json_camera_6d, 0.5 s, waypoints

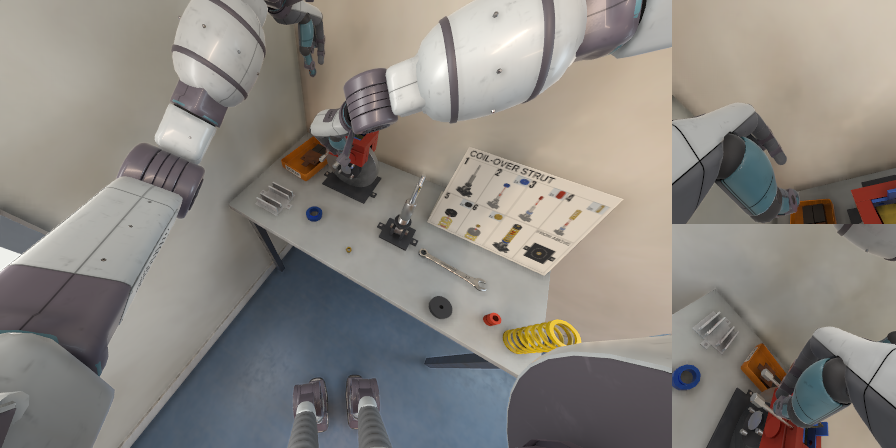R 4 -209 631, 22 18 96, -81 -52 28, 0, tips 22 48 153, 25 66 156, 9 54 92. L -58 -473 659, 15 47 87, -33 85 -41, 23, tips 21 -28 153, 23 -88 155, 8 -54 93. Base. Camera 716, 0 -54 -84
{"right": {"position": [0.004, -0.209, 0.631], "rotation": [-0.548, 0.836, -0.033, -0.807, -0.518, 0.284], "gripper": 0.000, "thumb": [0.022, 0.048, 0.153], "index": [0.025, 0.066, 0.156], "middle": [0.009, 0.054, 0.092]}, "left": {"position": [-0.058, -0.473, 0.659], "rotation": [0.932, 0.224, -0.285, -0.329, 0.853, -0.406], "gripper": 0.023, "thumb": [0.021, -0.028, 0.153], "index": [0.023, -0.088, 0.155], "middle": [0.008, -0.054, 0.093]}, "base": [0.000, 0.000, 0.000]}

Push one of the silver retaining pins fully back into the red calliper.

{"right": {"position": [-0.009, -0.161, 0.650], "rotation": [-0.530, 0.847, -0.036, -0.812, -0.495, 0.311], "gripper": 0.001, "thumb": [0.022, 0.052, 0.152], "index": [0.025, 0.060, 0.155], "middle": [0.009, 0.054, 0.087]}, "left": {"position": [-0.058, -0.474, 0.658], "rotation": [0.932, 0.224, -0.285, -0.329, 0.853, -0.405], "gripper": 0.023, "thumb": [0.021, -0.027, 0.153], "index": [0.022, -0.088, 0.155], "middle": [0.008, -0.054, 0.093]}, "base": [0.000, 0.000, 0.000]}
